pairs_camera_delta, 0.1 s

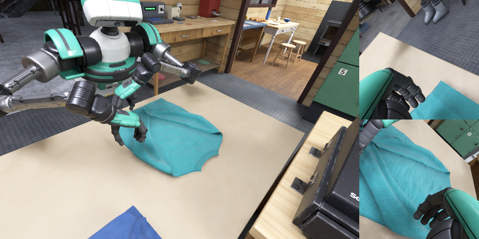R -170 65 610, -4 82 57, 77 -34 54, 38, tips 16 21 125, 21 73 125, 4 73 125, -13 74 122, -28 76 110. L -226 -47 762, -10 79 60, 92 -17 36, 28, tips 15 -25 124, 21 -69 125, 4 -68 126, -12 -69 122, -28 -71 109. Base. Camera 1331, 9 -79 -61

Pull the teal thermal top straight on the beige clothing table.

R: position x=+28 y=+13 z=-3 rotation rx=+0.5 ry=-1.8 rz=-0.1 grip=+1 thumb thumb_x=+0 thumb_y=+0 thumb_z=+0 index index_x=+0 index_y=+0 index_z=+0 middle middle_x=+0 middle_y=+0 middle_z=+0 ring ring_x=+0 ring_y=+0 ring_z=+0 little little_x=+0 little_y=+0 little_z=+0 | L: position x=-15 y=+10 z=-8 rotation rx=+0.7 ry=-5.5 rz=-4.2 grip=-1 thumb thumb_x=+0 thumb_y=-1 thumb_z=+0 index index_x=+0 index_y=+0 index_z=+0 middle middle_x=+0 middle_y=+0 middle_z=+0 ring ring_x=+0 ring_y=-1 ring_z=+0 little little_x=+0 little_y=-1 little_z=+0 | base forward=+0 left=+0 turn_left=+0.0
